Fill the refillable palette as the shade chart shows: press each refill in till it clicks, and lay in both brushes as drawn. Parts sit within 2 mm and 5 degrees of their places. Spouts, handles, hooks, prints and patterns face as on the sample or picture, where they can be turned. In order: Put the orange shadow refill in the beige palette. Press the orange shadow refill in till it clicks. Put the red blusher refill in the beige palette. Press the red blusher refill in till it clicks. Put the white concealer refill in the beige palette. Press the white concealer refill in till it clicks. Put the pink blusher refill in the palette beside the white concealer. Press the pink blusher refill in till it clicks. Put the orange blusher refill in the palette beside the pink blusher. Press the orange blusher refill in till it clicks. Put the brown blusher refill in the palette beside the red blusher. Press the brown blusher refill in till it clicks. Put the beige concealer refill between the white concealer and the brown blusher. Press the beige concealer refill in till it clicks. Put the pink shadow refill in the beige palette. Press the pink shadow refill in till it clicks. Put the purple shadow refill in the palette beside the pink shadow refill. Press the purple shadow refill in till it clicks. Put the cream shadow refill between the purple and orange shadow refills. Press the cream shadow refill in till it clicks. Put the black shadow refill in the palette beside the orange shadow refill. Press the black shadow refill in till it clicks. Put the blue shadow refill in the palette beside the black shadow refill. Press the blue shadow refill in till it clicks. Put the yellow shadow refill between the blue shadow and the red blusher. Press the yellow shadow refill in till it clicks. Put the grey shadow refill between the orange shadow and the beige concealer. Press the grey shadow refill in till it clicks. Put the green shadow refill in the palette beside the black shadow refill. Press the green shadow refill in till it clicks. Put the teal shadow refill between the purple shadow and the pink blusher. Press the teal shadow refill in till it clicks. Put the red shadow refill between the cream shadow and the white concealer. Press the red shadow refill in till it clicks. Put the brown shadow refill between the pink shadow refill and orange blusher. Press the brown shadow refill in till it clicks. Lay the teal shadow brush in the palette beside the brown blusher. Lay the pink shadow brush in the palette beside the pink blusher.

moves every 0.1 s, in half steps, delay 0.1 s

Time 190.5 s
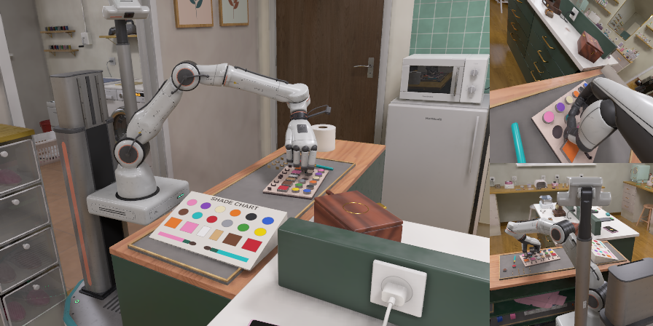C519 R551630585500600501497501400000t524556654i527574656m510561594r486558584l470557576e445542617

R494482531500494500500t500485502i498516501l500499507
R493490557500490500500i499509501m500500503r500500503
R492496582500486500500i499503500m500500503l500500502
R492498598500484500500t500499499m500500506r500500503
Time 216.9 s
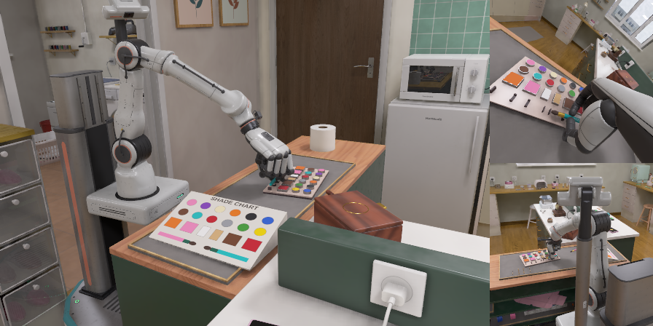C519 R520630565499600500582501443000t525552654i526578657m509564589r486561579l469559572e401521611

Rt500499500i500501500
Rt500499500i500501500
Rt500498500i500502500
Rt500497500i500502500
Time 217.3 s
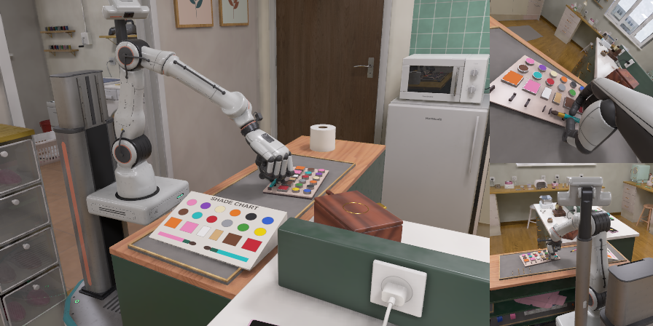C519 R520631565499600500582501442000t525551655i526579657m509564589r486561579l469559572e402522611

Rt500497500i499504500m500499502r500499501l500499501
Rt499499500i499504500m500499507r500498506l501498505
Rm500499508r500498505
Ri500503500m500499508
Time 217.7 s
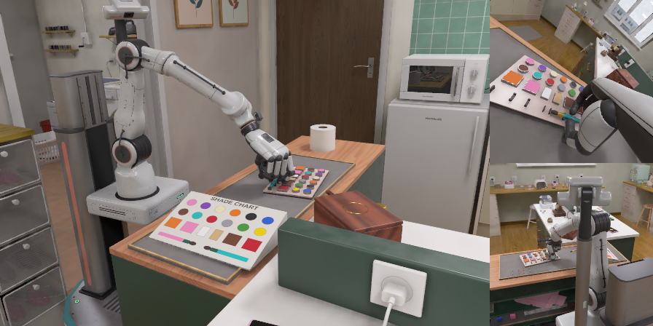C519 R520631565499600500582501442004t525548655i525583657m509563592r486560581l469558574e401522611

R497494501t500498500i499504500m500499507r500499503l500499502
R498488499i499504500m500498505l500500502
R500482496500504500500m500499504r500500503l500500502
R498480490500510500500m499500503r500500503l501500502
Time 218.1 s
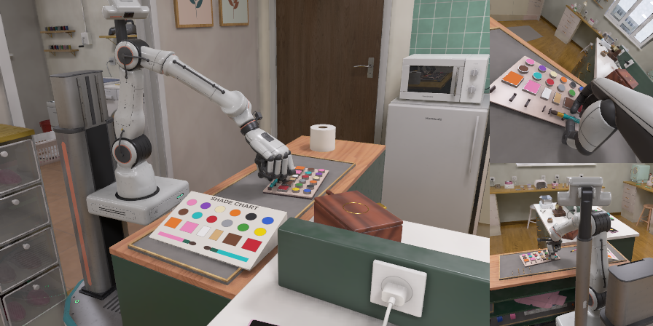C519 R519630565499600500582501442006t524547655i525587657m509561601r486558586l469556578e401521611

R495484482500520500500i500499500r500500503l501500502
R494492475500530500500m500501502r500500503l501500502
R496498471500534500500r500500503l500500502
R495500469500536500500r500500503l500500502
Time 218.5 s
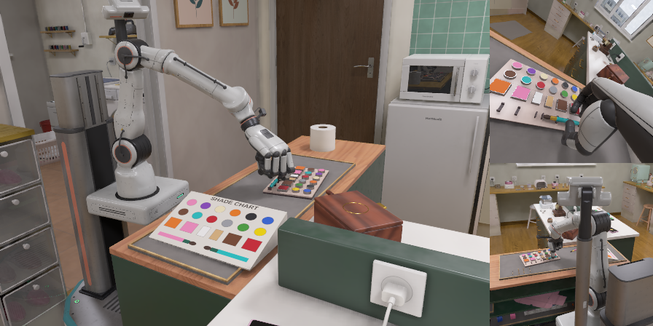C519 R519627562500600501572501431007t524546655i525588657m509561604r486558590l469556581e401521611

R495498469497538501500r500499502l500500502
R495498469497538501500r500499502l501500502
R495498469499536502500
R493500468499536502500l501499501
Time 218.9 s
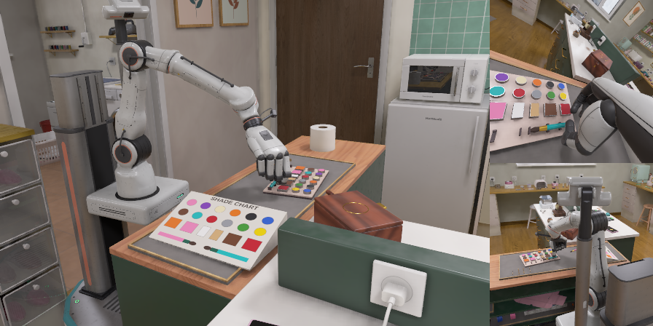C519 R518627555500600501551501414007t524546655i525587657m509562605r486558593l469556583e406522610

R495500469497538501500
R495500469497538501500
R495500469499536502500
R493500468500536500500
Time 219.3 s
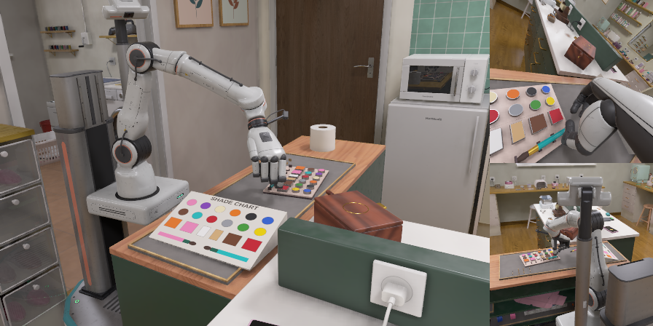C519 R517627548500600501525501403007t524546655i525587657m509562605r486557594l470555584e412524608

R495500469500536500500
R495498469499536502500
R495500469499536502500
R493500468499538502500
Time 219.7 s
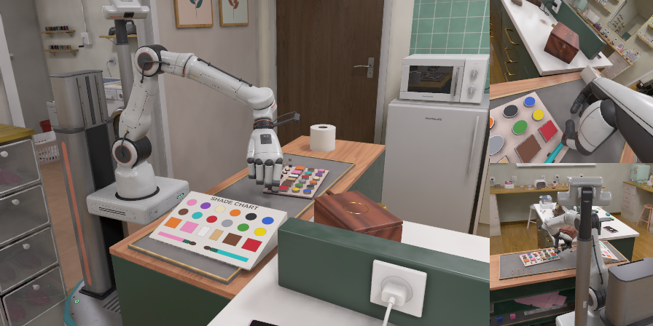C519 R516627541500600501497501400007t524546655i525587657m509562605r486557594l470555584e420527605

R492500470499538502500
R495498469499536502500
R495498469500536500500
R495500469500536500500
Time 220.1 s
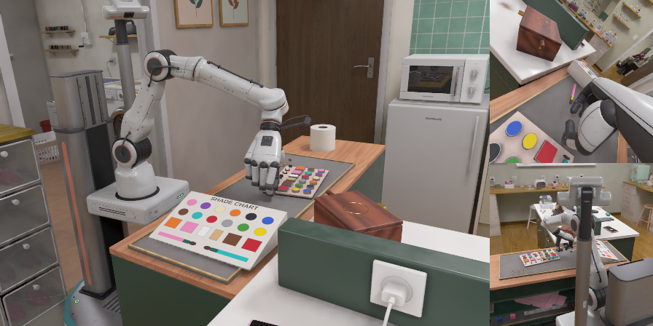C519 R515627535499600501469500405007t524546655i525587657m509562605r486557594l470555584e428531601

R493500468500536500500
R492500470499536502500
R494498471499536502500
R495498469500536500500
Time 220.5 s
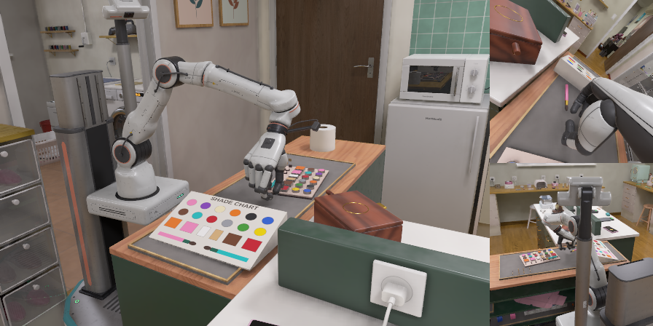C519 R514627528500600501444500417007t524546655i525587657m509562605r486557594l470555584e436537596

R493500468500536500500
R492500470500536500500
R495500469500536500500
R495500469500536500500
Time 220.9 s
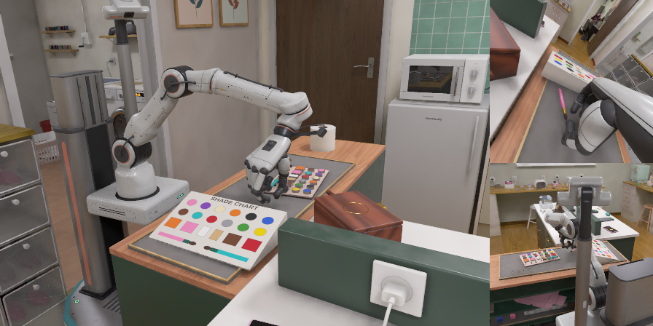C519 R513627521500600500423500436007t524546655i525587657m509562605r486557594l470555584e443545590

R493500468500536500500
R493500468502536501500
R494504471501534503500
R495510473499530502500
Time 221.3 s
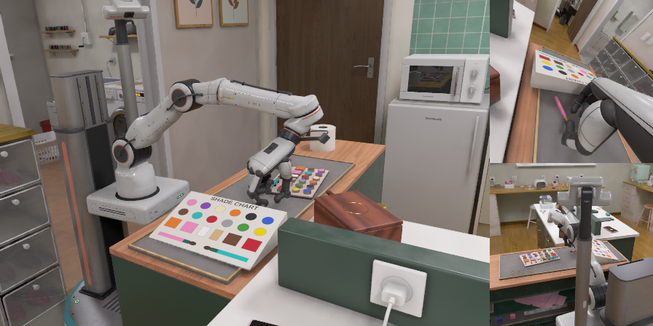C519 R512626514500600501408500460007t524546655i525587657m509562605r486557594l470555584e450556581

R496510480500522500500
R494506488501514498500
R495502496
R498500499500502500500
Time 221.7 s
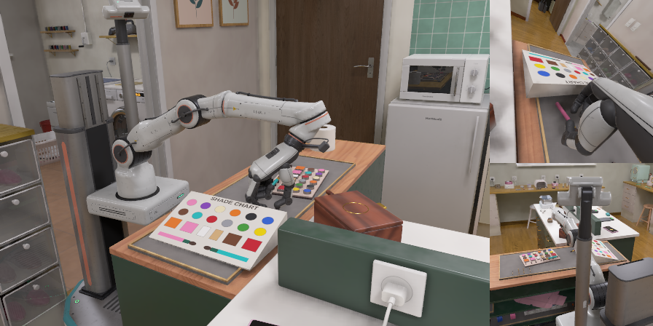C519 R512629510500600501403500477007t524546655i525587657m509562605r486557594l470555584e455567575

hold
hold
R497498501
hold
R496502500
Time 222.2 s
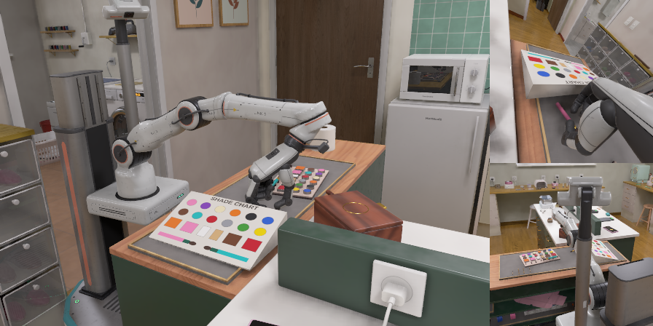C519 R512629509499600501402500478007t524546655i525587657m509562605r486557594l470555584e455568575

R494510499
R492518498
R491522500
R491518500
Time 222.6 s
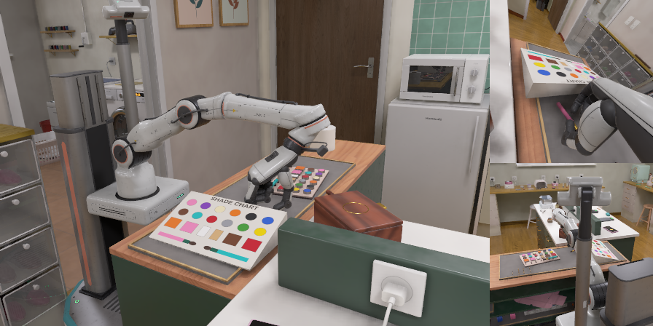C519 R511631509499600501402500478007t524546655i525587657m509562605r486557594l470555584e454567575

R496512500
R497506501t500505500i501494500
R497504501
hold
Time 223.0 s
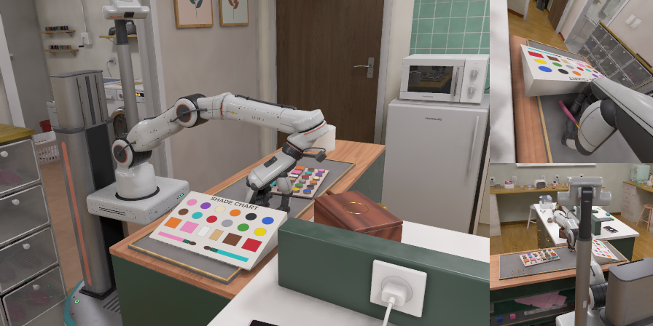C519 R510635509499600501402500478006t524547655i525587657m509562605r486557594l470555584e454565575

Rt500503500i500494500
hold
Rt500498500i500499500
Rt500500498i500498498m500500499r500500499l500500499
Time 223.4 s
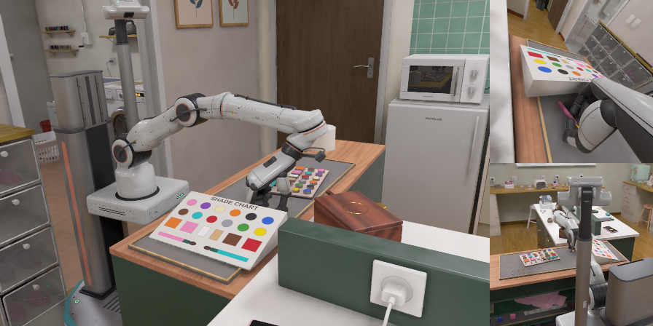C519 R510634509500600500402500478000t524551655i526581657m509562605r486557594l470555584e454565575

Rt501503497i501496497m500500495r500500496l500500496
Rl501501496
Rm500500495r500500496l501501496
R499494502t500503499m500500496r500500496l501501496
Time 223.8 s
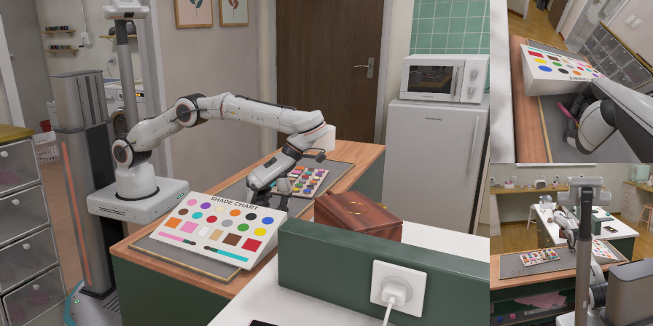C519 R510635509499600501402500478000t524551653i526579655m509562601r486557591l470556581e454565575

R499488502m500500496r500500496
R498478504500498500500i500498500m500500496r500501496l500501497
R500468509500494500500t501503500m500500496r500501496l500501497
R502462519500484500500m500500496r499501496l500501497
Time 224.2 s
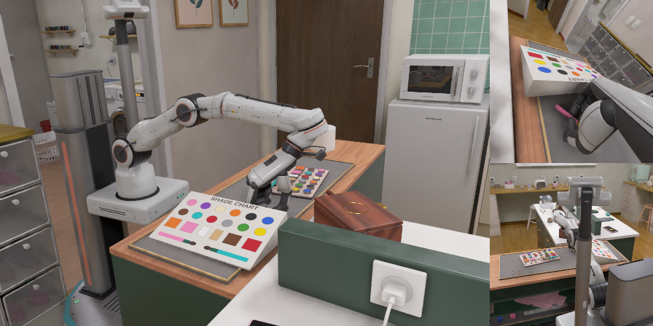C519 R510633509499600501403500478000t524552653i526579655m509562596r486557586l470557577e454565576

R505460531500474500500t501504499i501497499m500501496r499501496l500501497
R508462539500470500500i501496499l500501498
R509468542498466499500m500502498r500502498l500501499
R511478543500464500500m500501498l500501499
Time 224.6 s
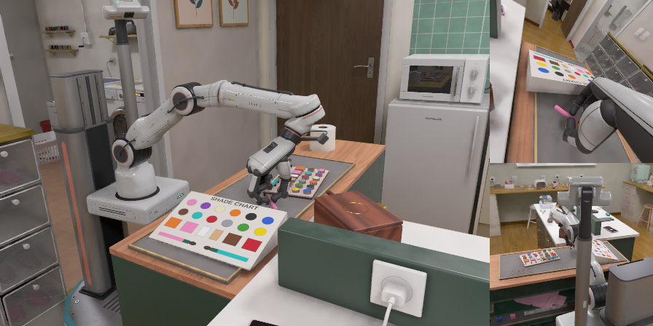C519 R512625515499600501408500461000t524553654i527578656m509563591r486558581l469558573e450555582

R510486545500464500500t501504499i500496498r500502499
R510496545500464500500r499502499
R510498545498464499500
R510496545498464499500
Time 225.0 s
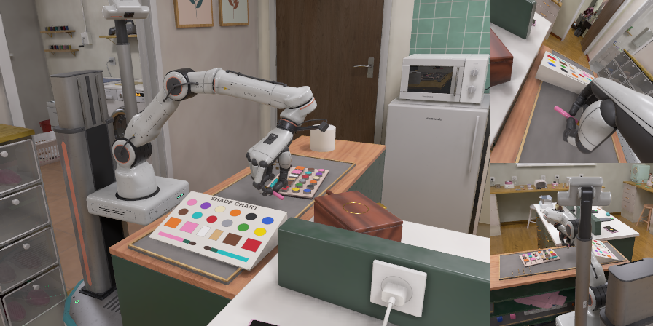C519 R514622525499600501422500438000t524552654i526578656m510564589r486561580l469559572e444545591

R508496544500464500500
R508498544501464498500
R509498542501464498500
R511498543500464500500
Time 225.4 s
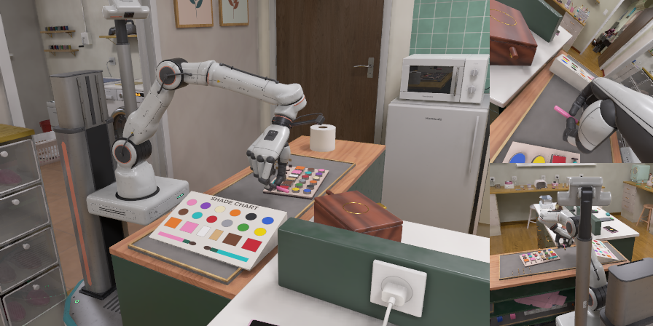C519 R517622534499600500442500418000t524553655i526578656m510564589r485561580l469559572e436537598

R511498543500464500500
R510498545501464498500
R508496544501464498500
R508496544500464500500
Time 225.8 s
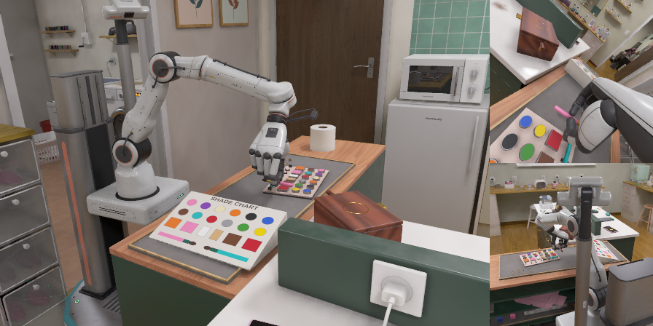C519 R519622544499600500467500406000t524553655i526578656m510564589r485561580l469559572e429532604

R509498542501464498500
R509498542501464498500
R509496542501464498500
R508496544501466498500
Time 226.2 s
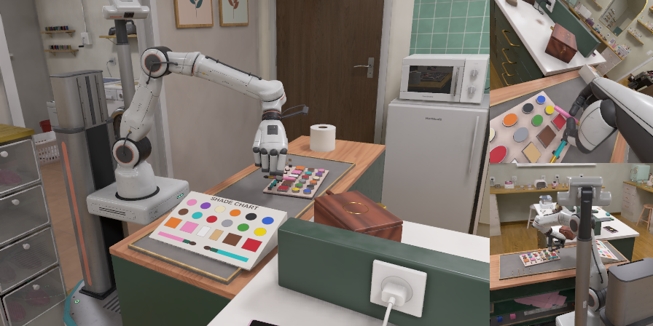C519 R522622553499600500495500400000t524553655i526578656m510564589r485561580l469559572e422528608

R509498542501466498500
R509498542500464500500
R508498544500464500500
R508496544501464498500
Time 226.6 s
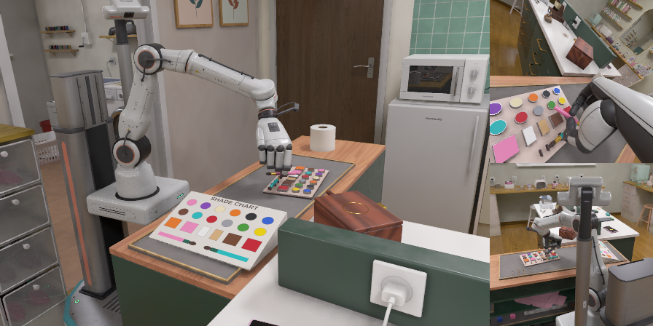C519 R524622563499600500521500402000t524553655i526578656m510564589r485561580l469559572e416525611

R509498542501464498500
R509498542501464498500
R509498542503464499500
R509496542503464499500
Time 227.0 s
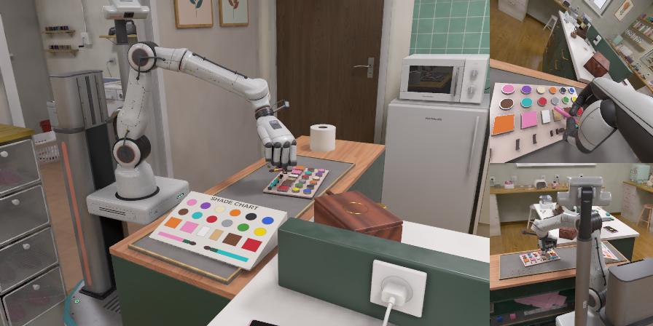C519 R527622572499600499547500412000t524553655i526578656m510564589r485561580l469559572e410523612

R509498542503464499500
R511498543501464498500
R511496543501462498500
R509500542503464499500
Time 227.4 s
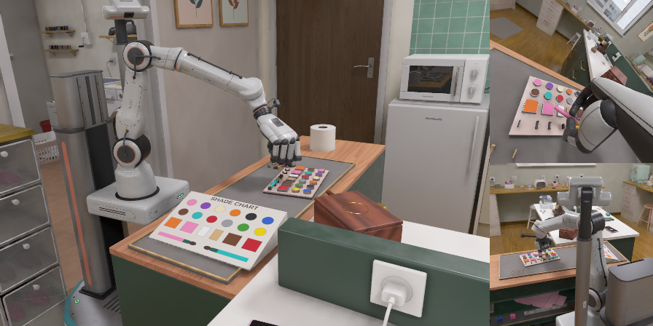C519 R530622583499600499572500431000t524553655i526578656m510564589r485561580l469559572e406522614

R509502542503464499500
R508510539503466499500
R505520531503472499500
R504522520503482499500
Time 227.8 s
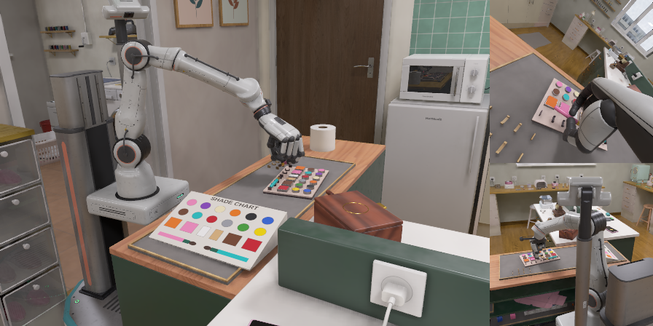C519 R532623591499600499587501450000t524553655i526578656m510564589r485561580l469559572e405522614

R502518510503490499500
R499510502
hold
R498498499
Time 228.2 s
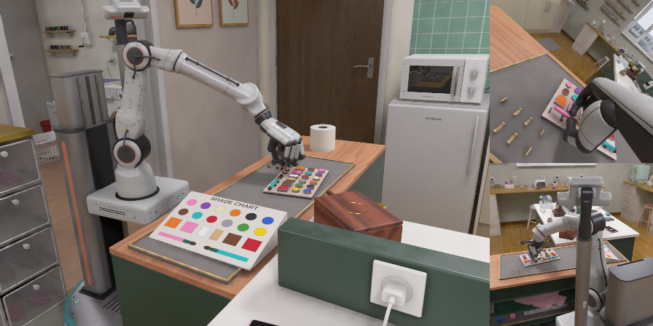C519 R533627594499600500591501459000t524553655i526578656m510564589r485561580l469559572e406522614

hold
hold
R498504499501494498500
R498510499501490498500t502505498
R498512499500488500500
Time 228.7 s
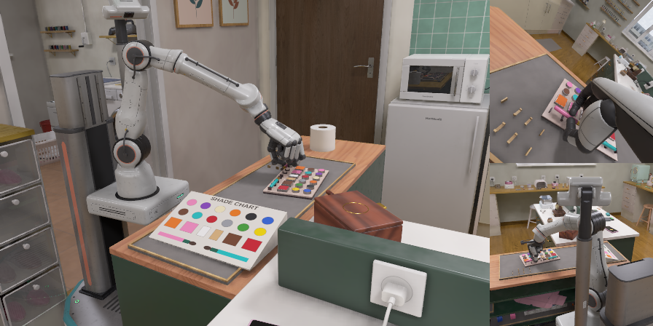C519 R533628594499600501592501460000t524553655i526578656m510564589r485561580l469559572e406522613

R497510501500490500500t501504499i500497499
R497508501t500501500i500499500
R498506499t500499500i500501500
Rt500498500
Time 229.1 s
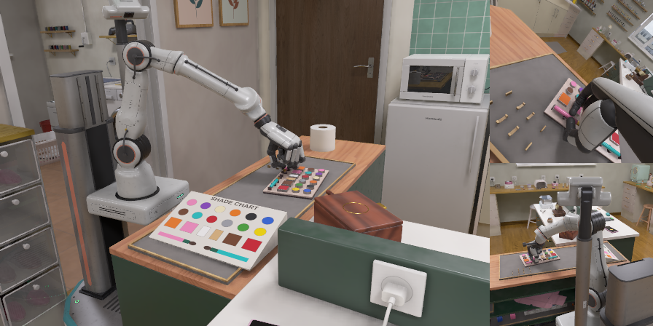C519 R533630594499600501594501466000t524553655i526578657m510564589r485561580l469559572e407522613

Rt500498499i500502499
Rt500497500i500503500
Rt500497500i499505500m500499502r500499502l500499502
Rt500499500m500499507r500500504l500500504
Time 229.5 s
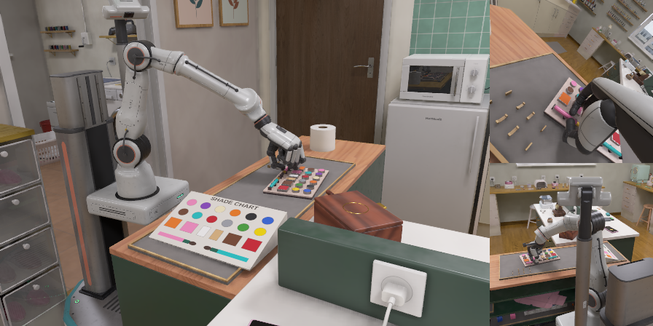C519 R533631594499600501594501466001t524550654i526580656m510564589r485561580l469559572e407523613

Ri499503500m500499507r500500504
R498496499i499502501r500499503l501500502
R496486498r500499502l501499501
R491472496
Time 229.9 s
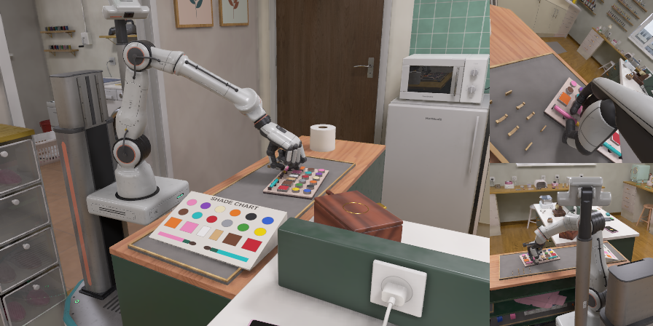C519 R533631594499600501594501466003t524549654i525584656m510562596r485561584l468559576e407522613

R476452491m499500503r500500503l500499502
R460438486t500497500i500502499
R445436481t500492500i499508499m500500503r500500503l501497505
R436442476t500487501i499512500m500500503r500500503
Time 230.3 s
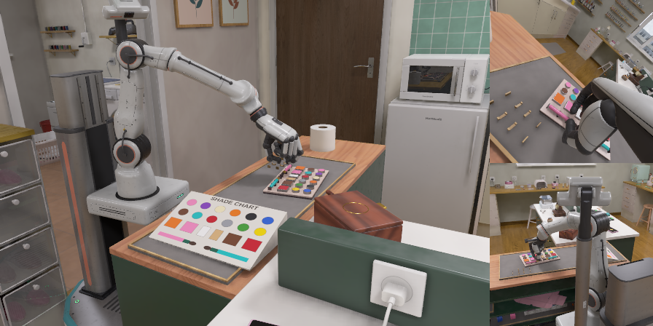C519 R528622592500600501594500466004t524549654i525586657m509562598r485560587l468558578e399521614

R430456471t498484504i497516504m500500503r500500503l501498504
R429474473t496484513i497517514m500500505r500500503
R429490473t497486518i498511519r500499502l501500502
R430498471t500490516m500500503
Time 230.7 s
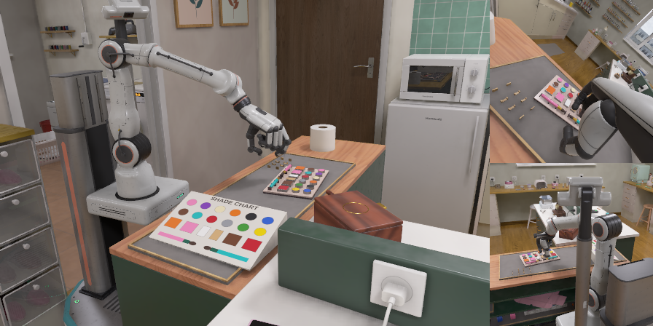C519 R514612587501600501594500466031t522531660i522604663m509562602r486560591l469555583e384520616

R433500473r500499501
R440500476t501498503i500503502r500499501
R455500483t503499501r500499501
R470500488r500499501
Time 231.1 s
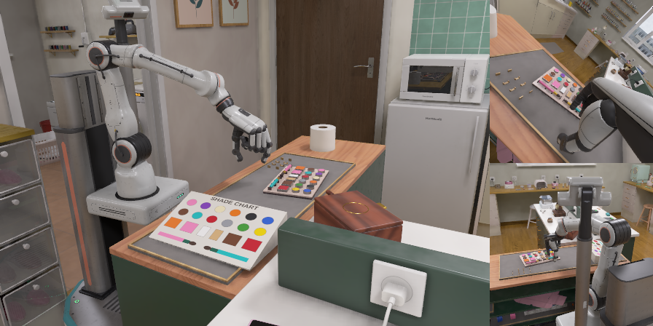C519 R500612581501600501594500466044t522521676i522610677m509562605r486558592l470555584e372522621

R486500493t500499500r500499501l500500501
Rt497500500
R500500500499500502500
R500500500
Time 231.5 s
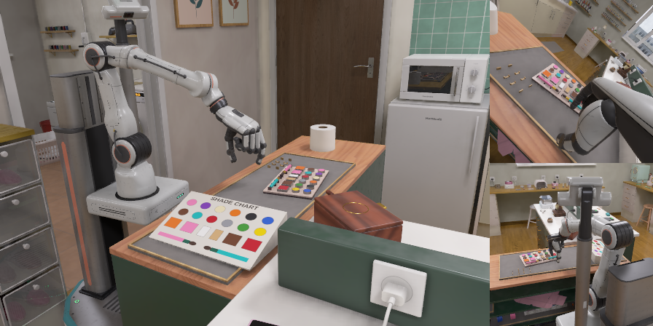C519 R496612580500600501594500466046t523520676i521612678m509562605r486557594l470555585e370522623

hold
hold
hold
hold
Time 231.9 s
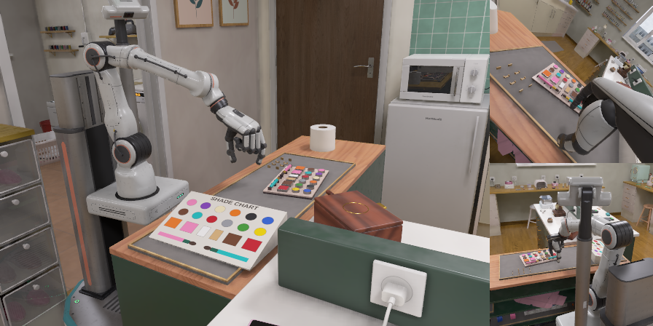C519 R496612580499600500594501466046t521520677i521612678m509562605r486557594l469555585e370522622

hold
hold
hold
hold
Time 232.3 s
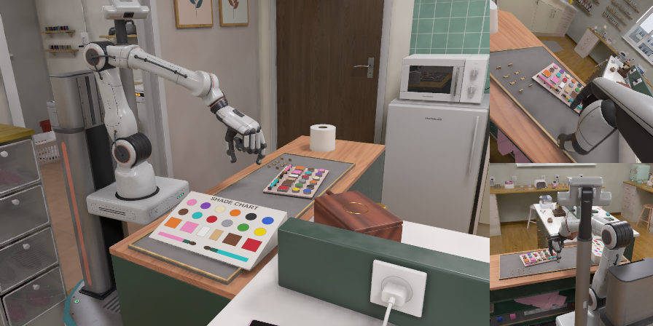C519 R496612580499600500594501466046t521520677i521612678m509562605r486557594l469555585e370522622

hold
hold
hold
hold
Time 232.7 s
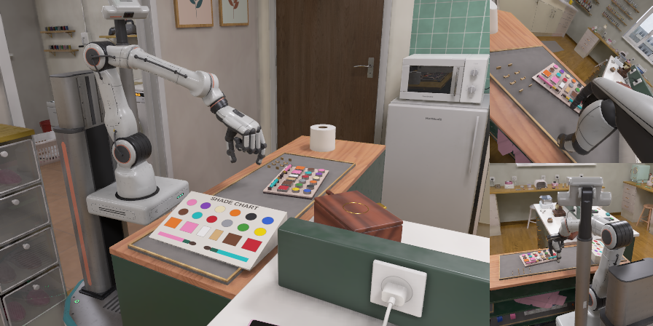C519 R496612580499600500594501466046t521520677i521612678m509562605r486557594l469555585e370522622

done
